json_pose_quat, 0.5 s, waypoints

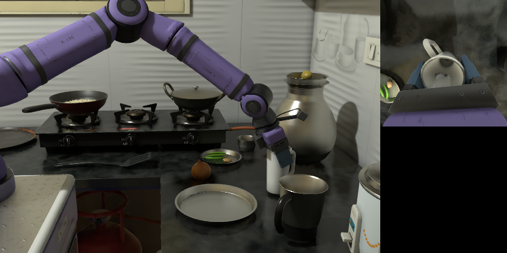R 411 -855 114, 6 -42 -91, -99 -15 0, 69. Camera -677 -515 541, 95 -7 -29, -7 -100 0
{"arm": {"position": [0.411, -0.855, 0.114], "rotation": [0.140, 0.739, -0.638, 0.163], "gripper": 0.069}}

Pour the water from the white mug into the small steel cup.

{"arm": {"position": [0.412, -0.856, 0.110], "gripper": 0.050}}
